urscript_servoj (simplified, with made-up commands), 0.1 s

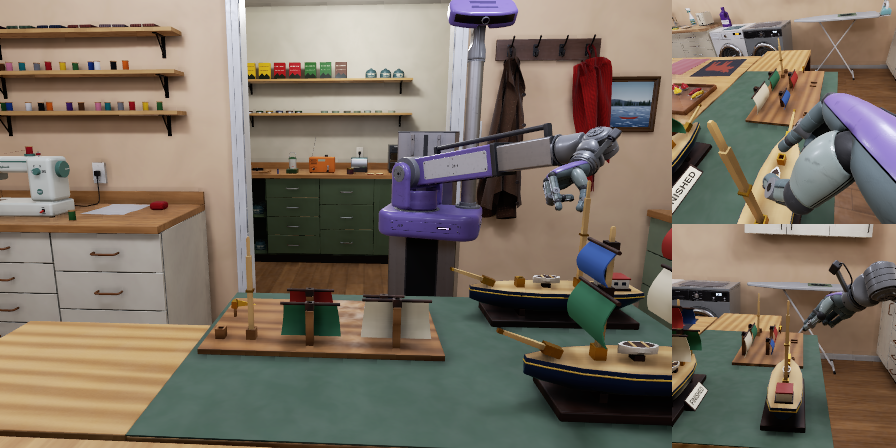R joints -55 101 145 -57 -95 138, 581 426 242, 69 14 -71, 24 -97 3, 12, tips 15 26 122, 15 70 123, 6 36 87, -9 32 78, -18 32 70. Torso joints 615. Base. Camera 1688 287 406, -92 -33 -20, -34 94 0
servoj([-0.9521, 1.7568, 0.145, -0.9952, -1.6549, 2.4005])
rq_move(222)
set_thumb([0.015, 0.026, 0.122])
set_index([0.015, 0.070, 0.123])
set_middle([0.006, 0.036, 0.087])
set_ring([-0.009, 0.032, 0.078])
set_little([-0.018, 0.032, 0.070])
set_torso([0.615])
set_base([0.000, 0.000, 0.0000])

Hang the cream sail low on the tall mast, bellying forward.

servoj([-0.8828, 1.7525, 0.123, -0.9733, -1.5995, 2.3645])
rq_move(221)
set_thumb([0.015, 0.026, 0.121])
set_little([-0.018, 0.033, 0.070])
set_base([0.000, 0.000, 0.0001])
